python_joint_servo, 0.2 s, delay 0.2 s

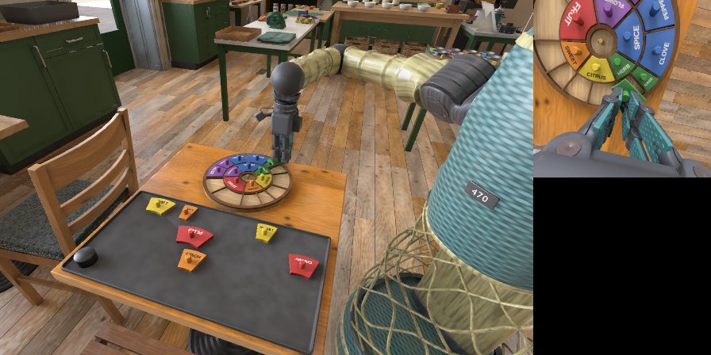R joints 142 99 41 140 -93 -95 -93, 426 -428 835, 1 2 -100, -67 -74 -2, 12. Torso joints 526. Base. Camera 742 228 1299, -30 -74 -61, -93 36 3
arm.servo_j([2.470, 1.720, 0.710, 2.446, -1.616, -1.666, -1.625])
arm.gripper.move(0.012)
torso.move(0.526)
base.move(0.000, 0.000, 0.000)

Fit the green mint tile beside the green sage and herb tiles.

arm.servo_j([2.438, 1.739, 0.684, 2.442, -1.675, -1.646, -1.617])
arm.gripper.move(0.000)
